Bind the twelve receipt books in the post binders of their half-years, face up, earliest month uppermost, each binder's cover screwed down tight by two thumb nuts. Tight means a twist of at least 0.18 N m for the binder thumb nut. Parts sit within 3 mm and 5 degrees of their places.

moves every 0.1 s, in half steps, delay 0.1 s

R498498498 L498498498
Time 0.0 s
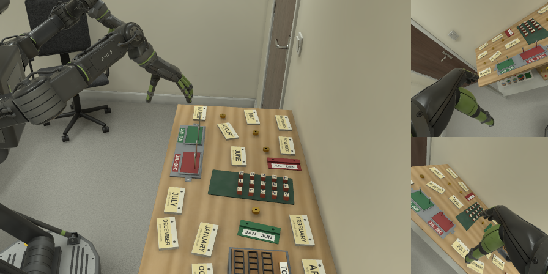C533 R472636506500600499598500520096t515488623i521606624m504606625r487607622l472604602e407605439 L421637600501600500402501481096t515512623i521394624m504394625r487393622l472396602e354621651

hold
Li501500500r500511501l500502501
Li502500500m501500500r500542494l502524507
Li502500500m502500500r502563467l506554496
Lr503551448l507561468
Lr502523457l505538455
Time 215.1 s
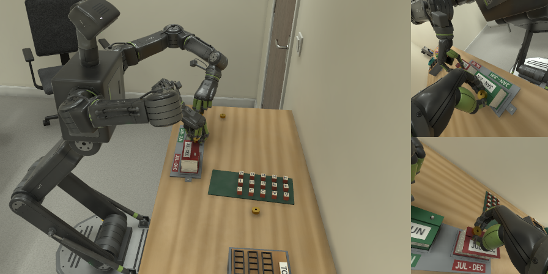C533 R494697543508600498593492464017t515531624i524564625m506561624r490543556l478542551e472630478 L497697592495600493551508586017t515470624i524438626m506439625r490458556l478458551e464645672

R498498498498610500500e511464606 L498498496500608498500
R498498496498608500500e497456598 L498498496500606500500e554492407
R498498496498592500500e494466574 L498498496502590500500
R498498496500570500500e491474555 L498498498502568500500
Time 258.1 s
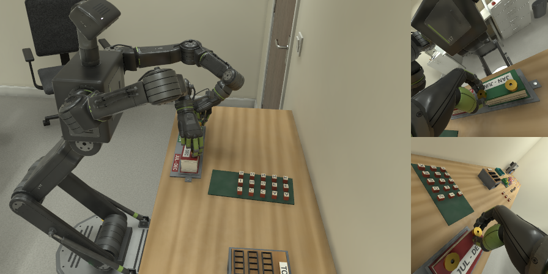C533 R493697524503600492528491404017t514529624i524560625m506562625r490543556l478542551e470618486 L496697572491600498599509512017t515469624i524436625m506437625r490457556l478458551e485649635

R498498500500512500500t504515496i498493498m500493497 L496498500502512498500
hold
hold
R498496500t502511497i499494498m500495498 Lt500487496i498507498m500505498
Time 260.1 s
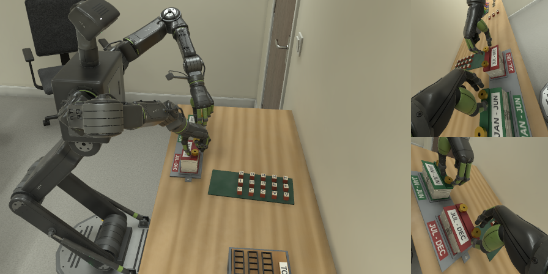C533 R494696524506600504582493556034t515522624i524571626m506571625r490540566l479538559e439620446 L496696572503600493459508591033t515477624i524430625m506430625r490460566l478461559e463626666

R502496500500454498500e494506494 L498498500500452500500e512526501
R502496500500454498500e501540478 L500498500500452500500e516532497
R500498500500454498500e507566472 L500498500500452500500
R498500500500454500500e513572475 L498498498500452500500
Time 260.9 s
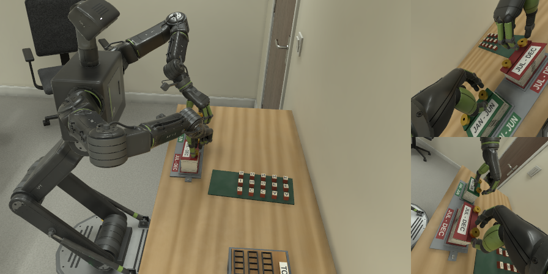C533 R494696524501600507521493597034t515523624i524571626m506571625r490540566l479539559e441637441 L496696572507600497408508537033t515477624i524430625m506430625r490460566l478461559e470629659

R498500502500398498500 L500498498500398498500
R498500504500394498500e579514564 L498500498502394498500
R496498506500392500500 L496500500502392500500e524484379
R494498504498390500500 L496500500502390500500e511478387
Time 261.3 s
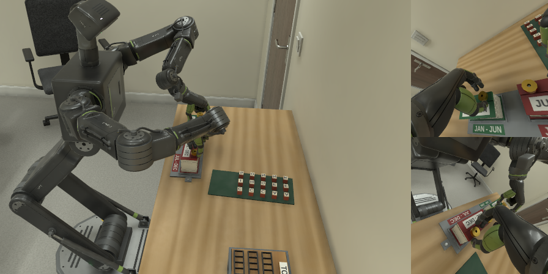C533 R494696524497600507449493586034t515523624i524571626m506571625r490540566l479539559e456645449 L496696571508600502407508465033t515477624i524430625m506430625r490460566l478461559e479626636

R494502502498390500500 L498500500502390500500e499472400
R496504502498400500500e554494581 L496502500500400500500e492476418
R498502502498420498500 L498500500500420500500e487474439
R498500502498446498500 L498500500500446500500
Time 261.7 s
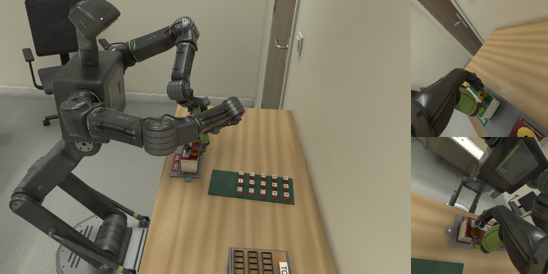C533 R493696524492600503404492528034t515523624i524571626m506571625r490540566l479539559e470645467 L496697571504600507456508410033t515477624i524430625m506430625r490460566l478461559e480621615

R498498500498474498500 L498498500500474500500e495494484
hold
R498498500
hold
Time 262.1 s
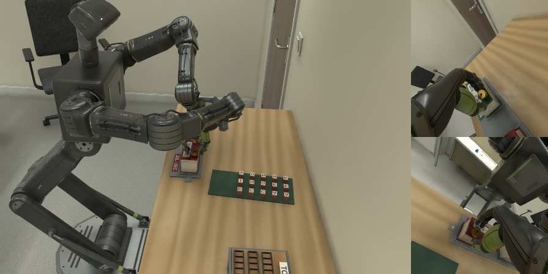C533 R493696524493600501401493511034t515523624i524571626m506571625r490540566l479539559e473645472 L495697571502600508473508404033t515477624i524430625m506430625r490460566l478461559e478619610

R498500502500502500500t500511500i500488500m500489500 L500498502498502500500t500490500i500510500m500510500
R498500502500506500500t500512500i500487500m500488500 L498498502498506500500t500488500i500511500m500511500
R498500502500518500500t500506500i500496500m500495500 L498498502500518500500t500494500i500506500m500505500
R496500502500538500500t501505498i499498498m500501499r500500499e487500475 L498498502500538500500t500495498i499500499m500501498r500500499
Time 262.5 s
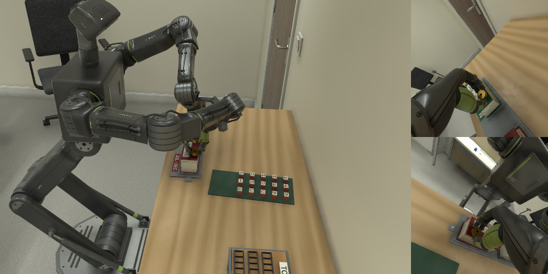C533 R493697524493600501401493514019t514529625i525563627m506562626r490540566l479539559e472645472 L496697571502600507470507405019t515471625i524437626m506437626r490460566l478461559e478619610

R498500502500562500500t502514495i498494497m500498497r500500497l500500498 L498500504500562500500t501487495i499503498m500504497r500500497l501499498
R498498502500586500500t503521492i498490496m500493496l501500497e459498436 L496500504500586500500t501479492i498507497m500508496
R498498500500600500500t504519493r500500497 L496498506498600500500t501481494i499507498r500500497l501499497
R496496502500606500500t504519494i498489497m499493498r500500497l501501497e432496419 L496498506498606500500t500481494i499508498m500509497r500500497e484484589
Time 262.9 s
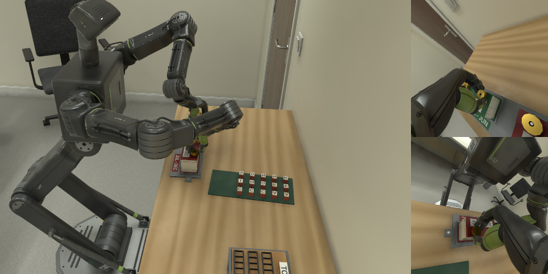C533 R494697524494600504421493560016t513531623i524563625m506562624r490540563l479539557e467645462 L496697571505600505427508432017t516469623i523437624m506436624r490460563l479460557e477616616

R496496502500608500500t505519494r500500497 L498498506500608498500l500500498
R498496502502610500500r500500497l500500498e418488428 L498498506500608498500r500500497l500500498
R498496502502604500500r500500497l500500498 L498498506498602500500t499481494l500500498
R498496502502592500500e436472459 L500498506498592500500r500499497l500499498e463518610
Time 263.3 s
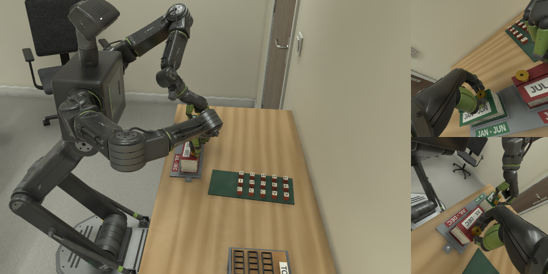C533 R494697524499600507487493599016t513531624i524563625m505561624r490540560l479540554e452643446 L496697571508600500400508503017t517469624i524438625m506437625r490460560l479460555e473615637

R498496502502582500500t505518494m500495498r500501498l500501498 L500500506498584500500
R496494502500572498500t505520494r500501498e461456488 L500498506498574500500r500499498l500499498
R496494502500564498500 L500500504500564500500
R496496504500558500500r499501499l500501499 L500500504500558500500
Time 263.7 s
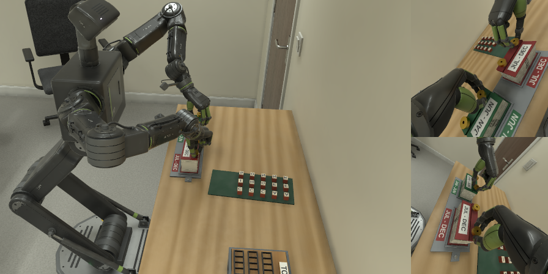C533 R494697524503600506543493590016t513531624i524563625m505561624r490541557l479541552e440636440 L496697572506600495419508558017t516469624i524437625m506436625r490459557l478459552e466618657

R494498504500554500500m500494497e494486500 L500500504498556500500r499499499l500499499e476472505
R494496504500548500500e500508498 L500500504498548500500
R496498504500542500500t507520493r500502499e506518498 L502498504500540500500e491476488
R496498504500536500500e512520501 L502498502500536500500e502514510
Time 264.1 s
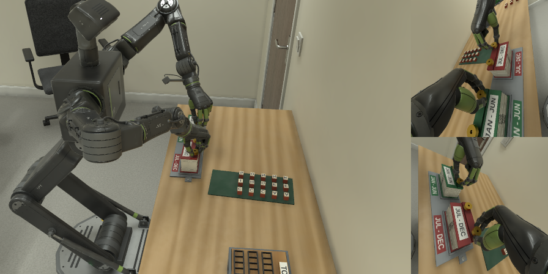C533 R494697524505600505574493567016t512531624i524563625m505561624r490542557l478542551e438633440 L496697572504600494447508584017t516469624i524438625m506436625r490458556l478458551e461614659

R498498504498536500500e516520503 L502498502498536498500
R498498506498536500500e520516505 L500498502498538498500
R496498506498540500500e529514513 L500500502500542500500e522594539
R496500504498554500500 L500500500500554500500e529616529
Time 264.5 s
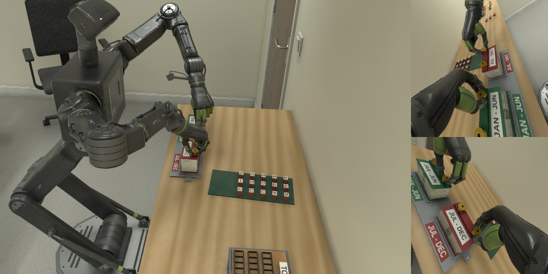C533 R494697524507600503589492545016t513531624i524563625m505561624r490543556l478542551e441637440 L496697572503600492471508595017t516469624i524438625m506437625r490458556l478458551e462621663

R498500504498568500500 L500500500500568500500e535622510
R498500504498580500500 L500500502500582500500e539604484
R498500504498594500500 L500500502500594500500t498481494i499506498r500499499
R498500504498604500500e593480608 L500500500498604500500
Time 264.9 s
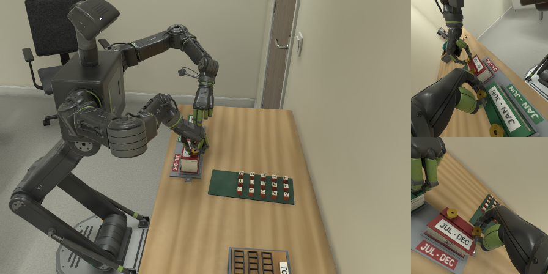C533 R493697523507600500600493494016t513531624i524563625m505561624r490543556l478542551e452635449 L496697572499600493522507597017t516469624i524438625m506437625r490458556l478458551e469644665

R498498504498606500500e580468618 L500498500498608500500
R498498504496606500500e556440623 L500498498500610500500
R498498502496608500500e534428624 L498498496502610500500
R498496500496602500500e515432609 L498498496502602500500e535492394
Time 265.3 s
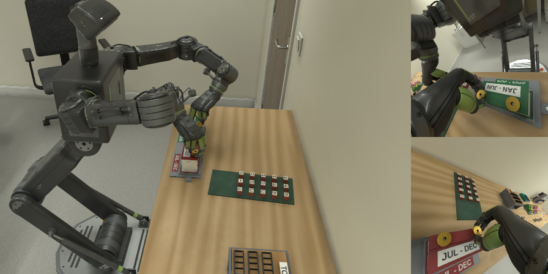C533 R493697524505600495567493426016t513531624i524563626m505561624r490543556l478542551e468627471 L496697572494600495584508553017t515469624i524438625m506436625r490457556l478458551e480650649

R498496500498584500500e510460580 L496498496502584500500
R498496500498560500500e504478550 L496498496502560500500
R498496498498530500500 L496498498502530500500
hold
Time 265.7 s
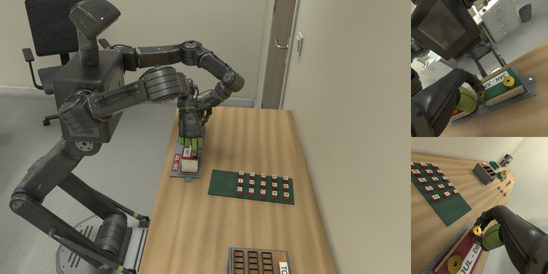C533 R493697524502600492520492402016t514531624i524563626m506561624r490543556l478542551e470617488 L496697572492600499600508503017t515469624i524438625m506436625r490457556l478458551e485649631

hold
R498496498500500500500t504513496i499491497m500496498 Lt500484495i499505499m500508497
R498496498500496500500t502506499i499496499m500498499 L496496498502498500500t500493498i500502499m500503499
R498496498500476500500t500499500i500501500m500501500 L496496498502476500500t500501500i500499500m500499500
R498494498500450500500t500498500i500503500m500503500 L496496500502450498500t500503500i500497500m500497500e490498545
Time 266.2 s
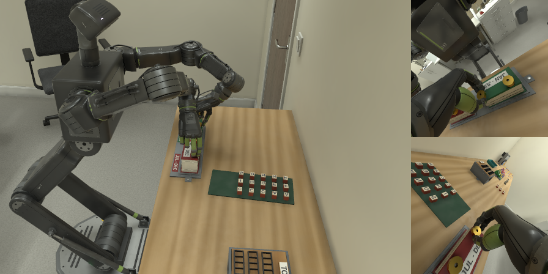C533 R493697524501600492520492402017t515530624i524563626m506561624r490543556l478542551e470617489 L496697572492600499600508503018t515470624i524438625m506436625r490457556l478458551e485649631

R498494500500422500500t500496499i500505500m500505500 L496494502500424498500t500504500i500495500m500495500
R498494500500404500500t500495500i500507500m500508501r500498503l500499501e467484436 L496494504500404500500t500506500i500493500m500494500r500501504l501502502e471496594
R498494500500394500500t500494500i500505500m500507501r500497504l501498505 L498494504500394502500m500496500l500501503
R498494500502392500500t500497500r500498507l500499504e447504396 L498496504500392500500t500503500r500502507l501502505e449488601
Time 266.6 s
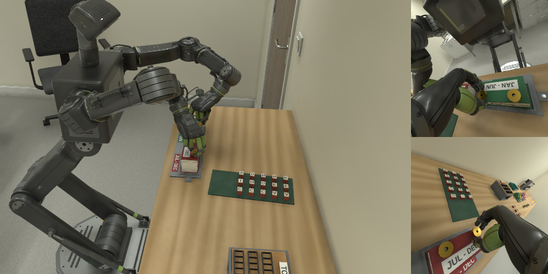C533 R493696524505600494566492425027t515526624i524569626m506566624r490543556l478541551e465615480 L496697572494600496585508551028t515474624i524433625m507431625r490458556l478458552e482648645

R498498498502392500500t500499500m501502501l500499503 L498498502500390500500l500501503
R498498498502396500500r500499503l500500502e424532386 L498498500500394500500r500500504e444466577
R498498498500408500500i500499500r500500502 L496498500500408500500r500500502l500500502e452452552
R498496498502422498500r500500502l501500502 L496496500500422498500r500500502e461438530
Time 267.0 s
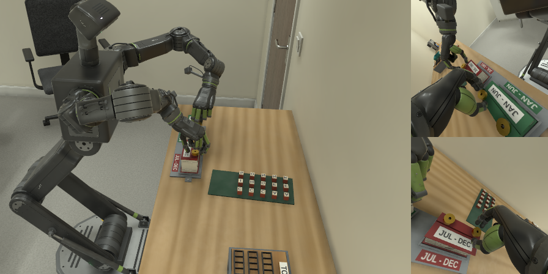C533 R494696524507600499600493493033t515523624i524571626m506571625r490540563l478540556e452618457 L496696572498600493523507597033t514477624i524430625m507429625r490460563l478460556e471644664

R500496498502430500500r500500502 L498496500500430498500r500500502
R500498498502438500500r500500502l500500502 L498498500498438500500l501500502
R502498500502446500500e471494485 L498498500498444500500r500500501
R500498500500450500500 L496498500500448502500e494472492
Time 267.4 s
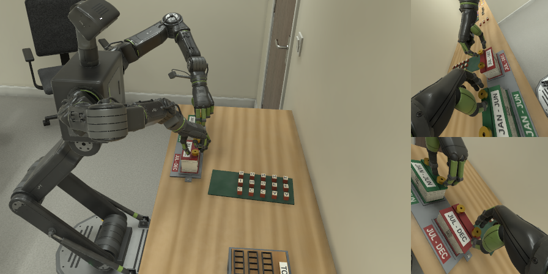C533 R493696524507600503589493545033t515523624i524570626m507571625r490540566l479540558e440623445 L496696572503600493471508596033t514477624i524430625m507429625r490459566l478460558e464631668

R502496500500452498500e488490499 L496498500500450502500l500501501e504508500
R502496500500452498500l501499501e495520486 L498498500500450500500e512530501
R502498502500450498500e503548478 L500498500500450498500e518532495
R500500502500450500500e509568474 L500498500500448500500
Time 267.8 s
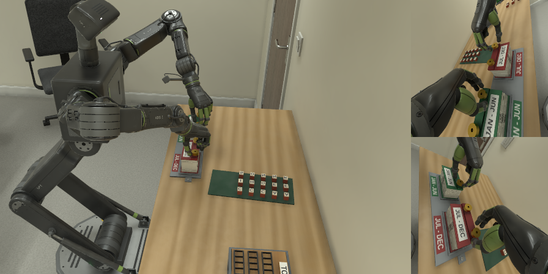C533 R494696524505600505567493574033t515523624i524570626m507571625r490540566l478539559e438622444 L496696572505600494439508579033t514477624i524430625m507429625r490460566l478461560e464630667

R498500500500450500500 L498496498500448500500
R498498500500442500500e524570491 L498496498500442498500
R498498502500426500500e538576502 L498498498500428500500
R498500502500412500500 L498498498500412500500
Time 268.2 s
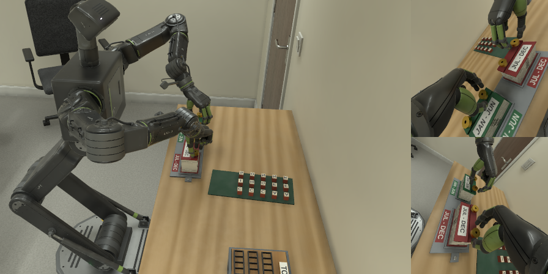C533 R494696524502600506534493594033t515523624i524570626m507571625r490540566l479539560e441636441 L496696572507600496413508549033t514477624i524430625m507429625r490460566l478461560e469631661

R498498502502400500500 L498498498502400500500
R498498504502394500500 L500498500502394500500e544484376
R496500504500392500500 L498500500500392500500e530484378
R496500504500392498500 L496500500502392500500e514474381
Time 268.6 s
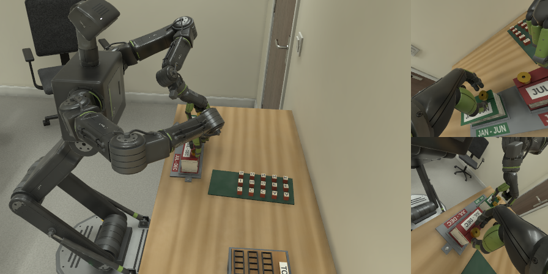C533 R494696524497600507465492593033t515523624i524570626m507571625r490540566l479539560e454645448 L496696572508600501402508481033t514477624i524430625m507429625r490460566l478461560e479628639

R494500504500392498500 L496500500502392502500e501468392
R494502502498394498500e562494587 L498500500500394500500e491468406
R496504502498410498500 L498502500500410500500e486470427
R498502502498434500500 L498500502500434500500
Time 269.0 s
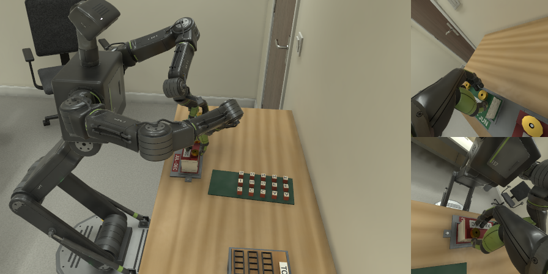C533 R493696524493600504409492541033t515523624i524570626m507571625r490540566l479539560e469646465 L496697571505600506444508418033t514477624i524430625m507429625r490460566l478461560e480622617

R498500500496464500500 L498498502500464500500
hold
R498498500498498498500
L498498500
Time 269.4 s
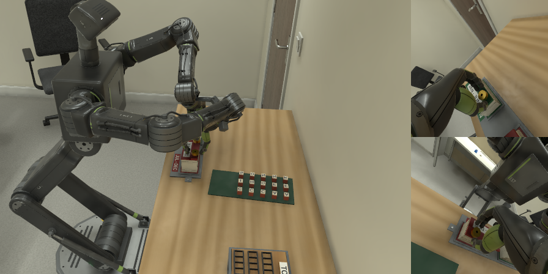C533 R493697524492600501401492511033t515523624i524570626m507571625r490540566l479539560e473646472 L496697571502600507472508404033t514477624i524430625m507429625r490460566l478461560e479621611

hold
hold
R498498502500504500500t500511500i500488500m500488500 L498500502500504500500t501488500i500510500m500512500
R500500502500512500500 L498502502500510500500
